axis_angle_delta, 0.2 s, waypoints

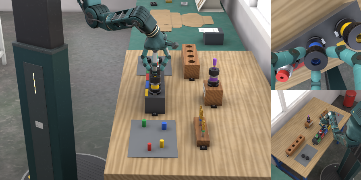R 16 -505 141, -1 0 -100, -85 53 1, 41, tips 0 -29 151, 25 14 152, -25 14 152. Base. Camera -1469 -1362 849, 76 49 -42, 54 -84 -1

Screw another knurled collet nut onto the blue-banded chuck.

position: 0.0 0.0 0.0; rotation: 0.02 0.00 1.00 27.0; gripper: 3.9; thumb: 0.0 0.1 0.0; index: -0.1 -0.1 0.0; middle: 0.1 -0.1 0.0
base: 0.0 0.0 0.0
